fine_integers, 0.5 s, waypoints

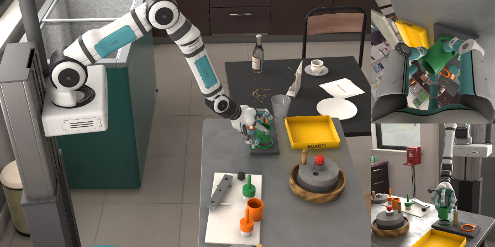R 725 79 99, 70 18 -70, -42 89 -20, 59, tips 0 -33 147, 43 -14 147, 27 37 147, -18 28 147, -43 -14 147. Base. Camera 282 -1619 1340, 8 82 -57, 99 -12 -4
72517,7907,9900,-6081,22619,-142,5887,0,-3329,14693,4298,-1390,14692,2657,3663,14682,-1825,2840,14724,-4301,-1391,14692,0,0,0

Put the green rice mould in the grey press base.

73066,8742,8787,-6086,22571,-114,4429,0,-2418,14393,4356,-1412,14704,2707,3705,14704,-1317,1654,14299,-4358,-1413,14704,-23,-48,-1
